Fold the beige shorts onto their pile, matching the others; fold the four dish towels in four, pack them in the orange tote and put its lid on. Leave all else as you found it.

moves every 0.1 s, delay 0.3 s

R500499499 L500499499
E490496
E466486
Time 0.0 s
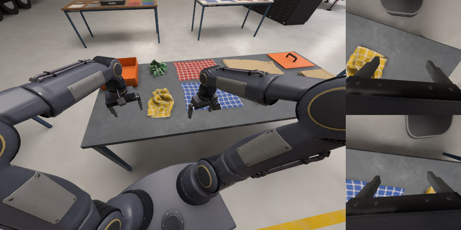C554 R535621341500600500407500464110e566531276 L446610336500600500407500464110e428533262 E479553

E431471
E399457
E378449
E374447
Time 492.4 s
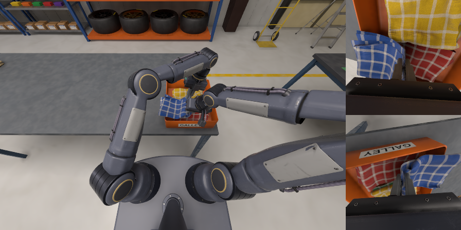C558 R522628335473591531404472500007e578531265 L522628359473595483596528500005e476566321 E500558

hold
hold
hold
hold
hold
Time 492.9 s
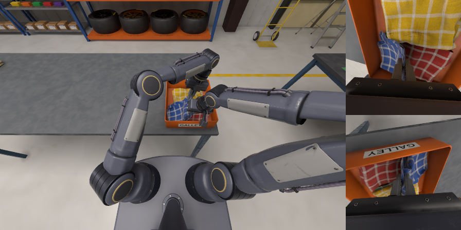C558 R523628335474591531404472500007e578531265 L523628358473595483596528500005e477567321 E500558

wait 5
R504503499500500499500 L503503499500500499500
R508507499 L507506500
R510510499500500498500 L510509500500500498500
R510510498500500498500 L511509499501500498500
R510509498500500498500 L511509499501500498500
R510509499500500498500 L510509499500500498500
R510509499500500498500 L509508500500500498500
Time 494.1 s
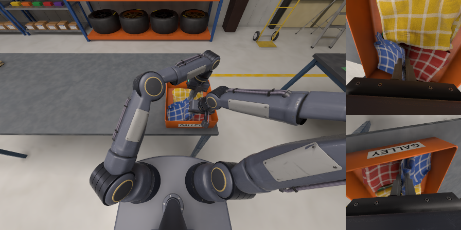C558 R526631335475592531404474500007e578531265 L526631359474595482596526500005e479569322 E500558

R509509499500500498500 L509508499500500498500
R509508498500500498500 L510508499500500498500
R509508499500500498500 L509508499501500497500
R509508499500500498500 L509508499
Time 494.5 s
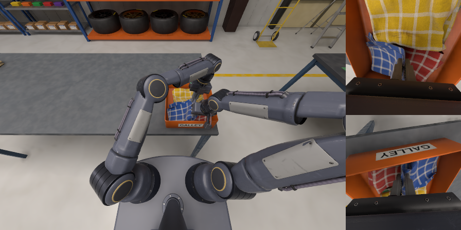C558 R530635335478592531403476500007e578531267 L530635359476596483597524500005e481572322 E500558

R509508499500500498500 L508508499500500498500
R509508499500500498500 L509508500500500498500
R509508499500500498500 L509508500500500498500
R508507498500500498500 L509508499500500498500
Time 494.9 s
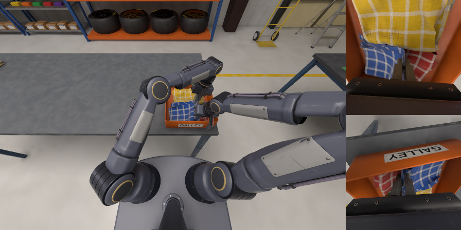C558 R534639335480593531402479500007e578531268 L534639359479596483598521500005e483574322 E500558

R507507498500500498500 L508507499500500498500
R505504499
hold
R499499499
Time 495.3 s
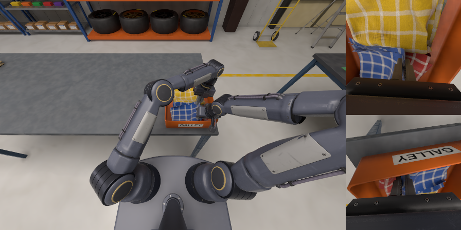C558 R538642334482593531402481500007e579532270 L538642359482597483598518500005e486578322 E500558

L499499499
hold
hold
hold
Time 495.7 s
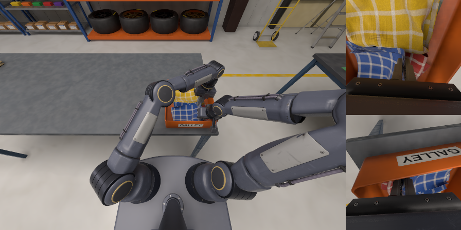C558 R540644335483594531402482500007e579532271 L540643359483597483598518500005e487578322 E500558

hold
hold
R498499499
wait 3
R499500499500500500515 L499499499500500500516
hold
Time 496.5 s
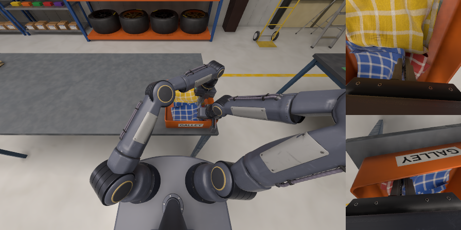C558 R539644334483594531402482500007e579532271 L540644358483597483598518500005e487578322 E500558

hold
hold
hold
hold
hold
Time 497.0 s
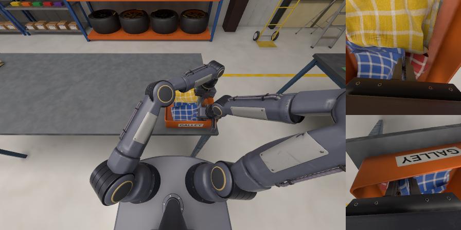C558 R539644334483594531402482500022e579532271 L540643358483597483598518500009e487579322 E500558

hold
R501493499500500498500 L501494499500500498500
R503488499500501497500 L503490499500500497500
R505488499500501496500 L504489499501500496500
R506492500500500496500 L505493499501500496500
R508496500500500495500 L507496500500500495500
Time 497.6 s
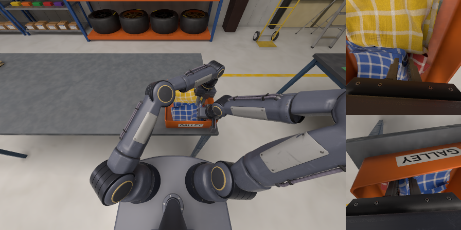C558 R540643334484594531401483500022e578532270 L540643358483597482599517500021e487578322 E500558

R509498499500500495500 L509498499500500495500
R510499499500500495500 L510499499500500495500
R510499499501500495500 L510499499500500495500
R510499499501500495500 L509499499500500496500
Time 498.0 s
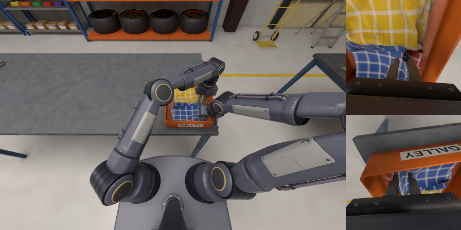C558 R543640335490595531401489501022e578531267 L543640359489598483599511500021e486577322 E500558

R509499499500500496500 L508499499500500496500
R507499499500500497500 L508499499500500496500
R506499500500500497500 L506499499500500496500
R504494499500500497500 L503494499
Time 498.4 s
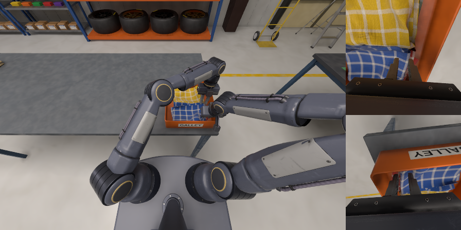C558 R547640334496595531400496501022e578531266 L547640359495598483600505500021e486577322 E500558

R501488499 L501488499
R499480499500500500500 L501480498
R499475499 L500475499
R499473498499500500500 L497473500501500500500
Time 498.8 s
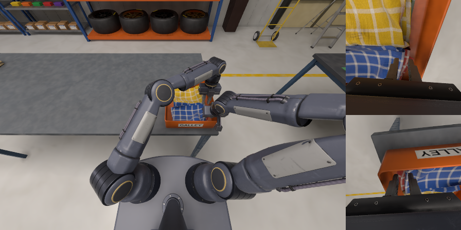C558 R550639334500595531400500501022e578531265 L550639359500599483600500500021e486578322 E500558

R496472498498500500500 L495472500502500500500
R492470497497500500500 L492469501503500500500
R489467497496500500500 L489466502503500500500
R486463496496500500500 L487462503
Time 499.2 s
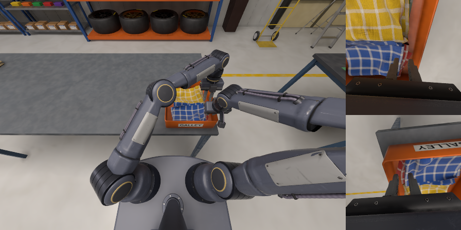C558 R550630334500595530400500501022e578530258 L550630359500599483600500500021e488575320 E500558

R486463496497500500500 L486463502502500500500
R490476496 L490477500
R496491498 L495491499
hold
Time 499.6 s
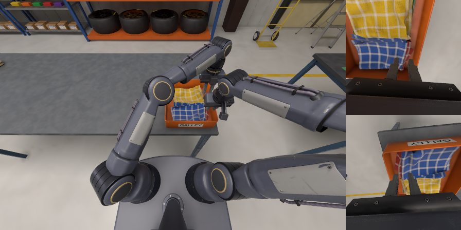C558 R546616333500597526400500501022e578530253 L546616360500599487600500500021e486570318 E500558

hold
hold
hold
R490499500498500500528 L480497503501494500506
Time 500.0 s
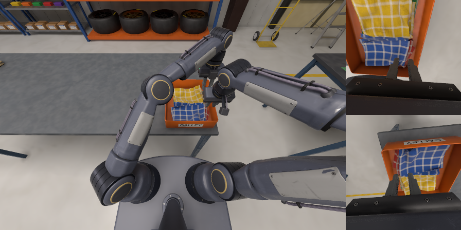C558 R544610333500597524400500501022e578530252 L544610360500599488600500500021e486567317 E500558

R482499501496500500500 L461495506502487501500
R476499501495500499500 L449493508503484501500e445474504
R477500501495500499500 L450494505502484501500
R478500502495500500500 L452494504502485501500
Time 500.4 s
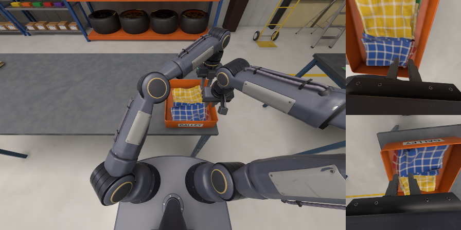C558 R542610333500597523400500501022e578530253 L539610361500599489600500505021e482566317 E500558

R478500502495500501500 L452495503502485501500
R477500502495500500500 L452495503502484501500
R476499503495499500500 L452495503502484501500
R477499504496499500500 L454495502502485501500
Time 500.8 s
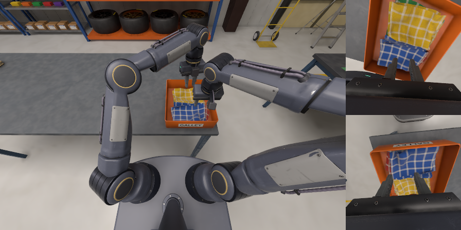C558 R533610334501599515400500501050e577530263 L520608364501600492596501527027e462556317 E500558

R476499504496500500500e493505528 L452496502503484501500
R476500504495500500500e492506528 L453496501503484501500
R477500505495500500500 L455497500502485501500
R476500505495500500500 L454498500502485501500
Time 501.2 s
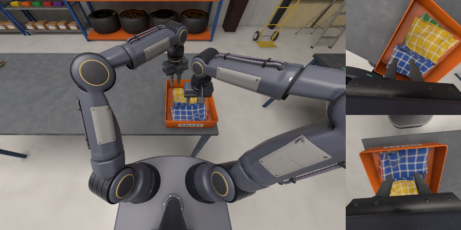C558 R523610336500600509400500500050e574531273 L500606365501600496587501549027e447548312 E500558

R475499505496500500505 L453498500502485501500
R476499505 L455498499501485501500
R476500506499500501500 L455499498500486501500
R475501508 L455500497500486500500
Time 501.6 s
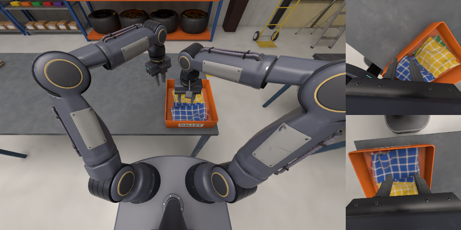C558 R514610338501600501400501500050e570533284 L481605366501600500575500567027e435543305 E500558

R475501509 L455499496500486500500
R475501509 L456499495500487500500
R475501509 L457499494500487501500
R474501510 L456499493500486501500
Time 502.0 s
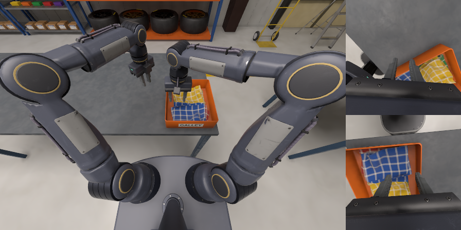C558 R503610341500600499400500500055e564535292 L462605366500600500559500581027e427540297 E500558

R474501510 L456499492500486500500
R474502511 L456499491500487500500
R474502512 L457499490500487500500
R474503512 L458499490500487500500
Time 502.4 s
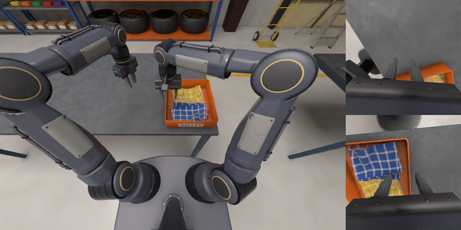C558 R493611346500600499400500500055e556538299 L444605364500600500542500591027e421538290 E500558

R474503512 L458499489500487500500
R473503513 L457499488500486501500
R473502514 L458499487500486501500
R473502514 L459500487500486500500
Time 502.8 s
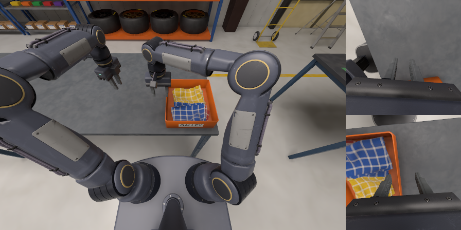C558 R482612351500600499400500500055e546542305 L426605360500600500525500597027e417537283 E500558

R475503513 L461499487500487500500
R484502508 L476499491
L492498496
hold
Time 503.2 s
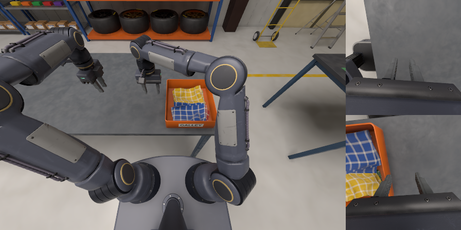C558 R470613357500600499400500500055e535549310 L408605355500600500505500600027e415536278 E500558

L502499499500499501500
hold
L501499499500500500500
hold
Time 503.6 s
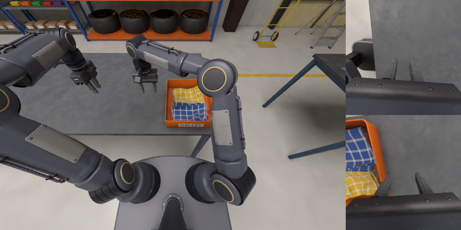C558 R468614359500600499400500500055e531552312 L404605354500600500501500600027e414536276 E500558

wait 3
R502499499 L502499499
hold
R502499499 L502499499
L502499499
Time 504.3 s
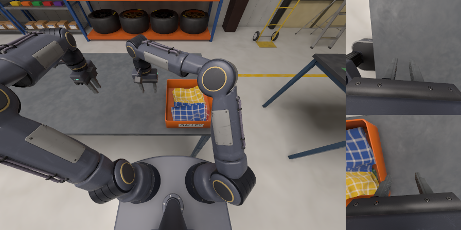C558 R468614359500600500400500500055e531551312 L404605354500600500500500600027e414536276 E500558

hold
hold
hold
hold
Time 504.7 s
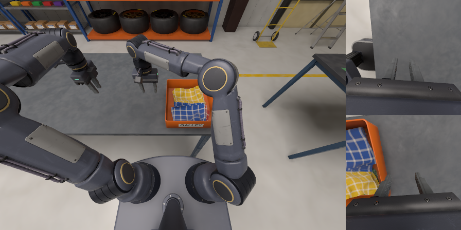C558 R468614359500600500400500500055e531551312 L405605354500600500500500600027e414536276 E500558

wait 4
B500503500
B500506500
B500510500
B500513500
B500517500
B500521500
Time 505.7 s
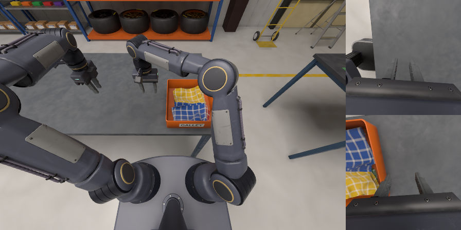C558 R468614359500600500400500500055e531551312 L405605354500600500500500600027e414536276 E500558

B500524500
B500527500
B500531500
B500535500
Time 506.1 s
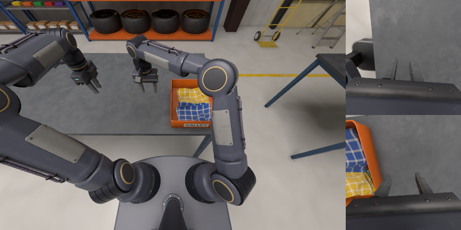C558 R468614359500600500400500500055e532551312 L405605354500600500500500600027e415536276 E500558

B500538500
B500541500
B500543500
B500547500
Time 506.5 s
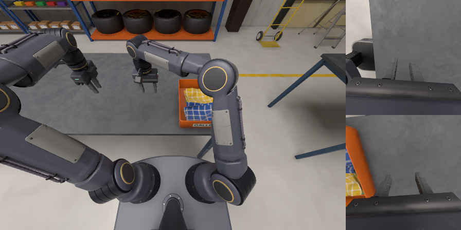C558 R468614359500600500400500500055e533551312 L405605354500600500500500600027e416536276 E500558

B500550500
B500553500
B500556500
B500558500
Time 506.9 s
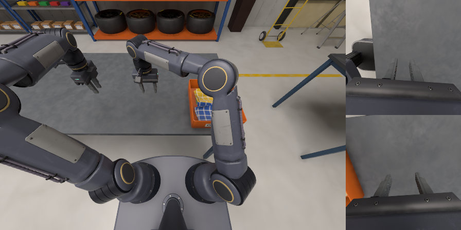C558 R468614359500600500400500500055e533551312 L405605354500600500500500600027e416536276 E500558

B500561500
B500562500
B500565500
B500566500
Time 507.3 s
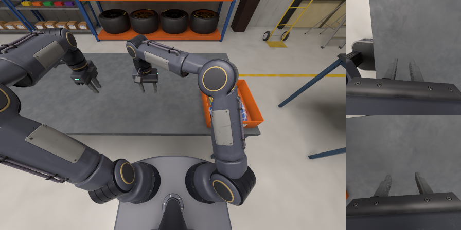C558 R468614359500600500400500500055e534551312 L405605354500600500500500600027e417536276 E500558

B500569500
B500571500
B500572500
B500574500
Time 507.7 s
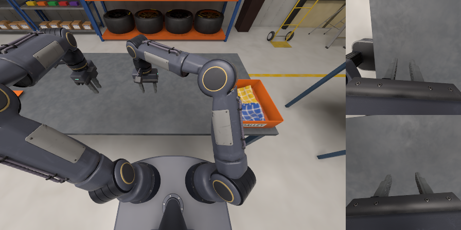C558 R468614359500600500400500500055e534551312 L405605354500600500500500600027e417536276 E500558

B500576500
B500578500
B500579500
B500580500
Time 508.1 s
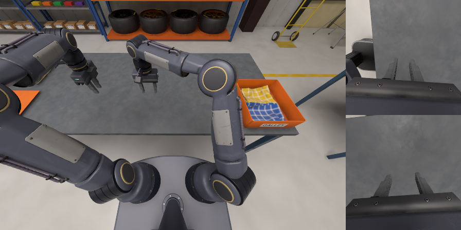C558 R468614359500600500400500500055e535551312 L405605354500600500500500600027e418536276 E500558

B500580500
B501581500
B501579500
B500580500
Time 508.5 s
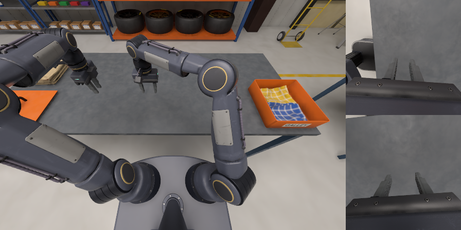C558 R468614359500600500400500500055e535551312 L404605354500600500500500600027e418536276 E500558

B500579500
B500581500
B500581500
B500580500
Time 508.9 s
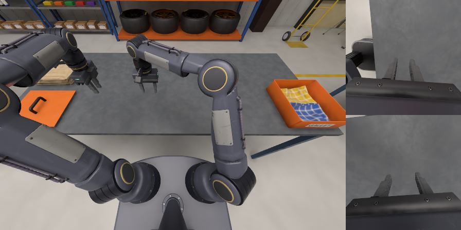C558 R468614359500600499400500500055e535551312 L405605354500600500500500600027e418536276 E500558

B500579500
B500578500
B500578500
B500575500
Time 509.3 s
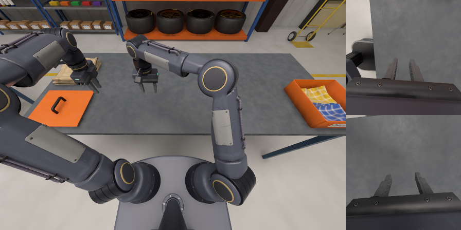C558 R468614359500600500400500500055e535551312 L405605354500600500500500600027e418536276 E500558

B500575499
B500572500
B500573500
B500570500
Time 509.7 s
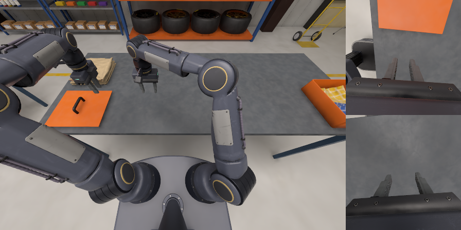C558 R468614359500600500400500500055e535551312 L405605354500600500500500600027e418536276 E500558

B500568500
B500566500
B500563500
B500560500
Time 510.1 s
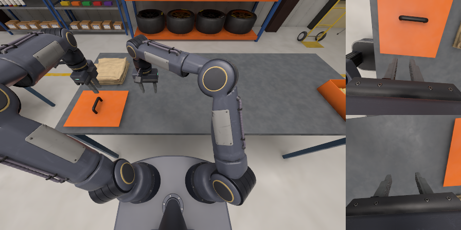C558 R468614359500600500400500500055e535551312 L405605354500600500500500600027e418536276 E500558

B500559500
B500557500
B500554500
B500551500
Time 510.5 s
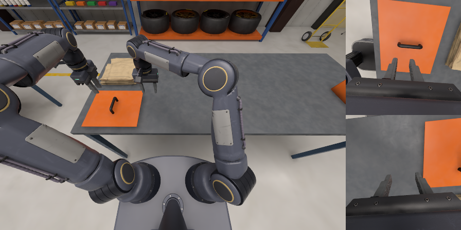C558 R468614359500600500400500500055e534551312 L405605354500600500500500600027e417536276 E500558

B500548500
B500545500
B500542500
B500539500
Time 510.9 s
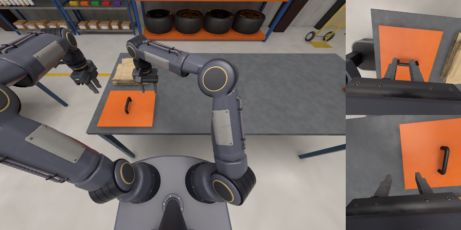C558 R468614359500600500400500500055e534551312 L405605354500600500500500600027e417536276 E500558

B500536500
B500532500
B500528500
B500526500
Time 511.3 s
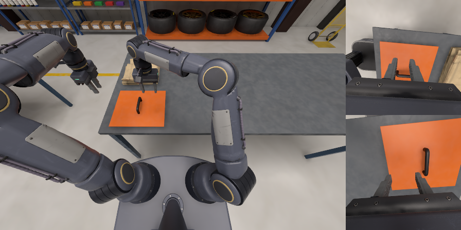C558 R468614359500600500400500500055e533551312 L405605354500600500500500600027e416536276 E500558

B500523500
B500518500
B500515500
B500511500
